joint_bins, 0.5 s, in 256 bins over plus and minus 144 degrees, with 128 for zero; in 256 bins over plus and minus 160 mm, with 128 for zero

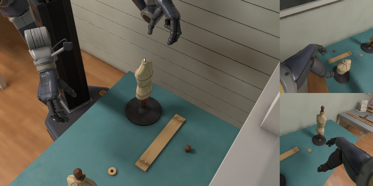R joints -34 15 37 124 -16 -92 41, 466 -214 260, 30 29 -91, 70 -71 1, 91, tips 15 -6 125, 23 100 125, 6 100 126, -10 41 66, -22 39 59. L joints 35 45 -33 121 36 -108 48, 468 176 368, 10 -42 -90, -97 -23 0, 74, tips 15 -2 124, 24 -91 125, 6 -91 125, -10 -40 66, -21 -40 59. Torso joints 606. Base. Camera 1048 -367 989, -51 40 -77, 61 79 1

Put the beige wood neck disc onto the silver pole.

127 128 127 129 127 127 129 241 128 128 128 128 128 128 128 128 128 128 128 128 128 128 128 129 127 129 129 129 128 127 197 128 128 128 128 128 128 128 128 128 128 128 128 128 128 128 128 154 91 122
